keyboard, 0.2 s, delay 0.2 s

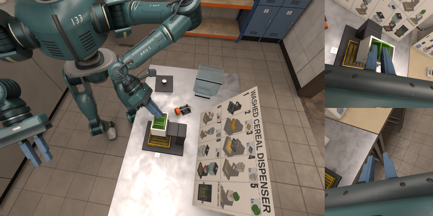R -344 450 98, 33 67 -67, -90 0 -44, 20. L -15 509 277, 63 64 -43, -13 -46 -88, 10. Base. Camera 708, 0 86 51, 100 0 0

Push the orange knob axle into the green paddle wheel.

L> d15 f5 w24 i3 q3 j9
